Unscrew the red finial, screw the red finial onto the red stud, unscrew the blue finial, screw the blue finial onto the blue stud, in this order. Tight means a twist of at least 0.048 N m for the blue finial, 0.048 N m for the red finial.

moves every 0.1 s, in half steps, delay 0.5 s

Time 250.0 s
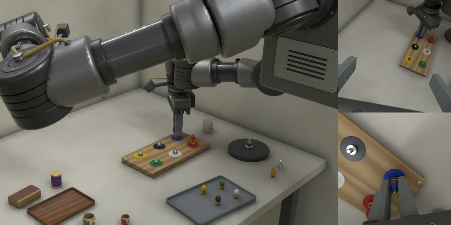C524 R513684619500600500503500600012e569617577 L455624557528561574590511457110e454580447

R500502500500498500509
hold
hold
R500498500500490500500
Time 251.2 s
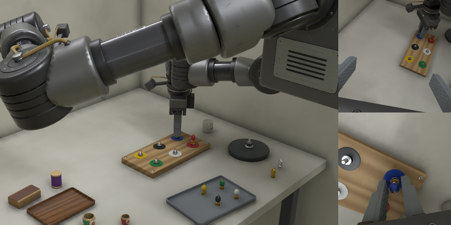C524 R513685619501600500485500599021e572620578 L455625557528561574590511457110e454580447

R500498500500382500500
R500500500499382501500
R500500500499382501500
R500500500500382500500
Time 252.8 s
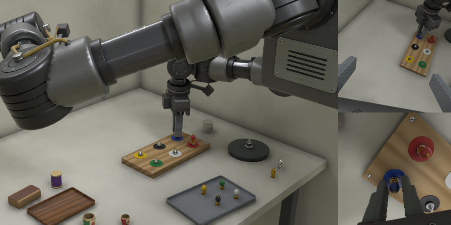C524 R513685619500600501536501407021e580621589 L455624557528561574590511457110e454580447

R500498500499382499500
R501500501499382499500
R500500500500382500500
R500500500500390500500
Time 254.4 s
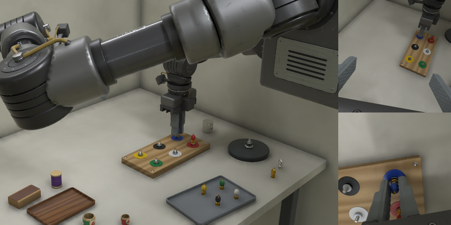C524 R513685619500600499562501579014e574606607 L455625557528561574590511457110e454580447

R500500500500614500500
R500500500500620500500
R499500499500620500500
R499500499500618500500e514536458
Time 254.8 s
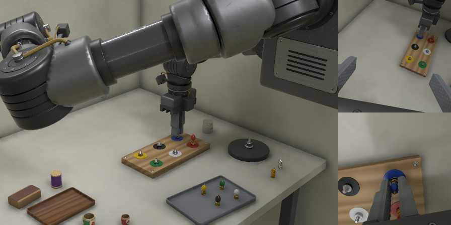C524 R513685619500600499564501577012e574606607 L455624557528561574590511457110e454580447

R499500499500618500500
R500500500500620500500
R500500500500620500500
R499500501500620500500
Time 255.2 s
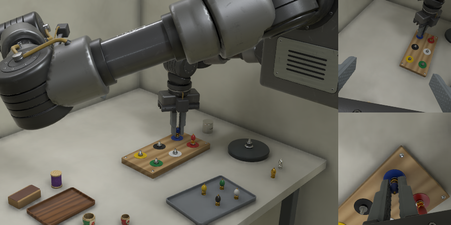C524 R513685619500600499600500507012e577613601 L455624557528561574590511457110e454580447

R499500501500620500500
R499500501500620500500
R499500501500620500500
R499500501499618501500
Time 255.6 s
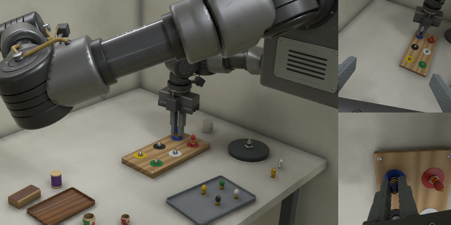C524 R513685619500600500572500431012e579620592 L455624557528561574590511457110e454580447

R499500501500618503500
R499500501501618501500
R499500501500618500500
R499502501500618500500
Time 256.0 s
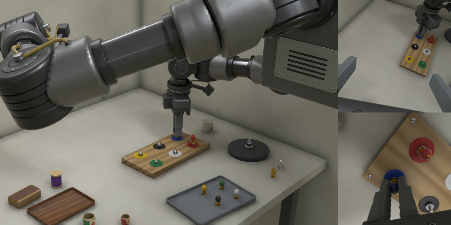C524 R513685619500600501507501400012e581622587 L455624557528561574590511457110e454580447

R499502501500618500500
R499502501501618501500
R499502501501620501500
R500502500500618500500
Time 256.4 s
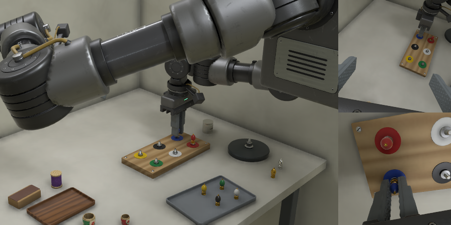C524 R513685619500600501423501436012e581624582 L455624557528561574590511457110e454580447

R500502500499618501500
R500502500500618500500
R500502500500620500500
R500502500500620500500e471484491
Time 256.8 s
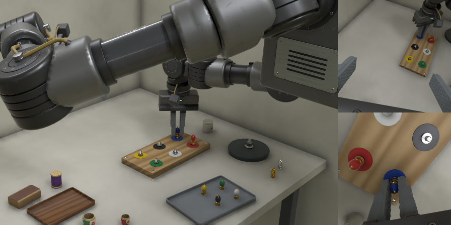C524 R513685619501600500400501503012e580624581 L455624557528561574590511457110e454580447

R500502500500620500500
R500502500500610500500
R500502500500572500500
hold
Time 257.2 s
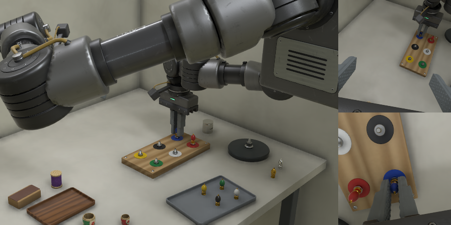C524 R513685619501600499435501576012e575622579 L455624557528561574590511457110e454580447

hold
hold
R500502500500498500510
R500502500500500500509
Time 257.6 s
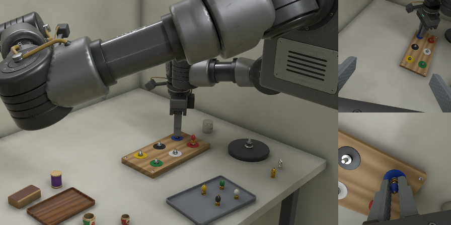C524 R513685619500600499512501599012e569618577 L455624557528561574590511457110e454580447

hold
hold
hold
hold
R500498500500474500500
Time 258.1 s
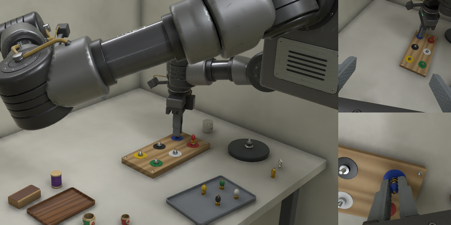C524 R513685619500600499525501597012e567617577 L455624557528561574590511457110e454580447

R500498500500430500500
R501500501500396500500
R501502501500382500500
R501500501500380500500
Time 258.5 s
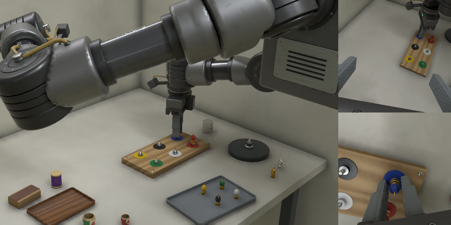C524 R513685619500600499525501597021e567617577 L455625557528561574590511457110e454580447

R501500499500382500500
R500498500500382500500
R500500500499380501500
R501500501499380501500
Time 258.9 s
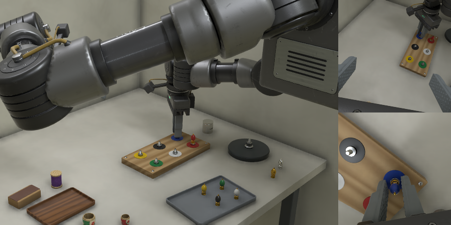C524 R513685619501600500474500597021e571619578 L455625557528561574590511457110e454580447

R500500500499382501500
R500500500500382500500
R500500500500382500500
R500500500500382500500
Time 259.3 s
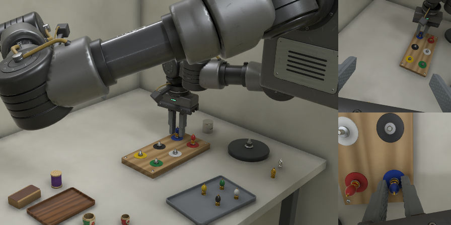C524 R513685619501600500406501535021e578623580 L455624557528561574590511457110e454580447

R500500500499382501500
R500500500499382501500
R500500500500382500500e497490521
R500500500500382500500
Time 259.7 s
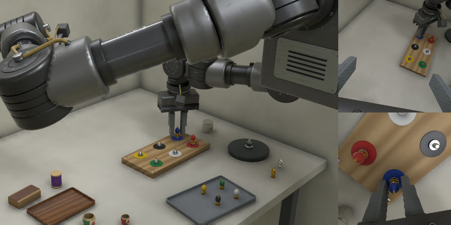C524 R513685619501600501411501454021e581625582 L455624557528561574590511457110e454580447

R500500500499382499500
R500500500499382499500
R500498500500382500500
R500498500500382500500
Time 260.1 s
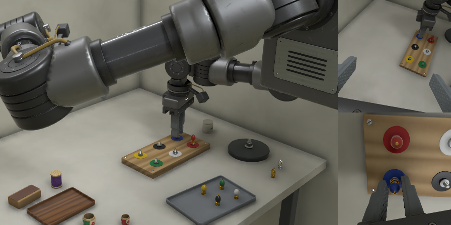C524 R513685619499600501465500406021e582625584 L455624557528561574590511457110e454580447

R500500500500382500500
R500500500499380499500
R501500501499382499500
R500498500497382500500
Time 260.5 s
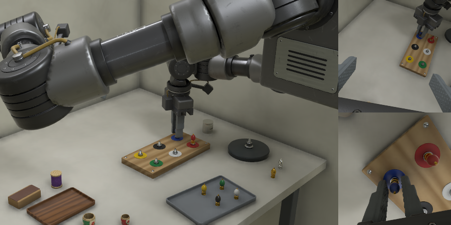C524 R513685619500600501555501416021e580621591 L455625557528561574590511457110e454580447

R500498500499382501500
R500498500500380500500
R503500500500382500500
R500500500499406499500
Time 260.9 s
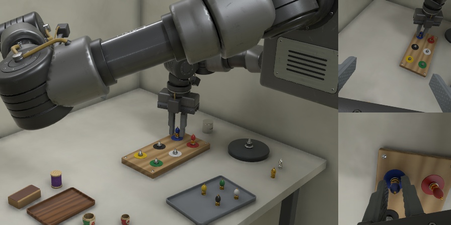C524 R513685619500600501597500474021e578616597 L455624557528561574590511457110e454580447

R500500500499450499500
hold
hold
R503500500500502500492
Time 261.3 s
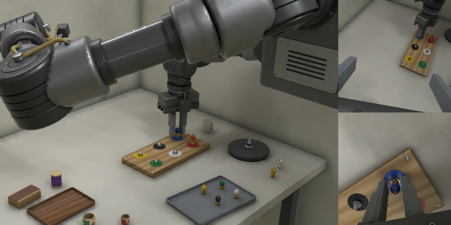C524 R513685619500600500584500555021e576609604 L455624557528561574590511457110e454580447

hold
R500500500
hold
R500500500501500501494
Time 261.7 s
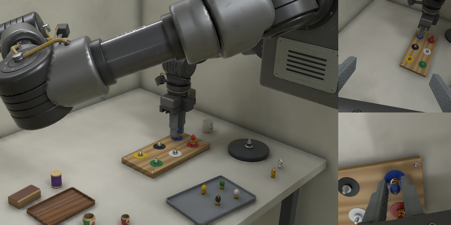C524 R513685619501600499562500579021e574606607 L455625557528561574590511457110e454580447

hold
hold
hold
R500500500500526500495
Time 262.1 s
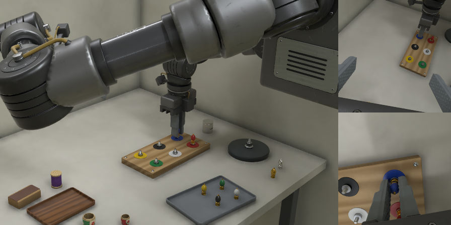C524 R513685619501600499562500578014e574606607 L455624557528561574590511457110e454580447

R500500500499570501500e505518485
R500500500499604501500
R499500501500616500500
R499500501500620500500e511532467
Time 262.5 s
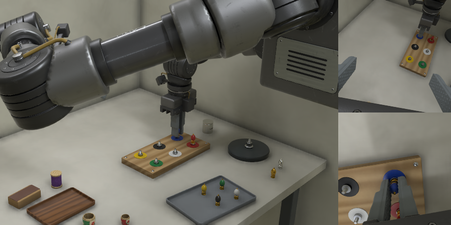C524 R513685619500600500562500578012e574606607 L455624557528561574590511457110e454580447

R499500501500620500500
R499500501500620500500
R499500501500620500500
R499500501501618501500
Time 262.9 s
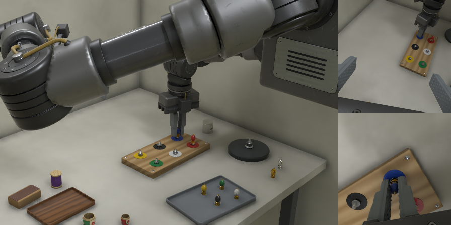C524 R513685619500600500596500529012e576610603 L455624557528561574590511457110e454580447

R499500501501620501500
R500500500499620501500
R500500500499620501500
R500500500500618500500
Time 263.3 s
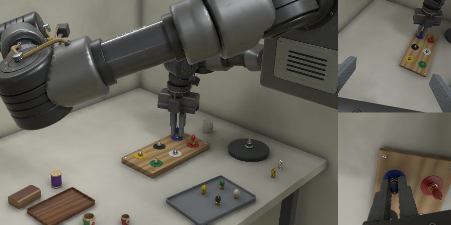C524 R513685619500600500590500457012e578615598 L455624557528561574590511457110e454580447

R500500500500618500500
R500500500499618501500
R500500500499618501500
R500500500500618500500
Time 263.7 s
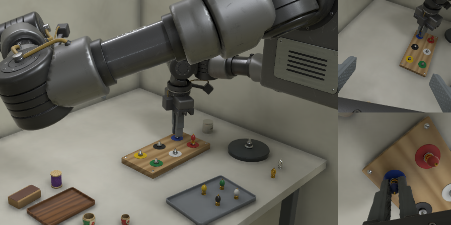C524 R513685619500600500528500404012e580621590 L455624557528561574590511457110e454580447

R500500500500618500500
R500500500500618500500
R500500500500620500500
R500500500501618501500
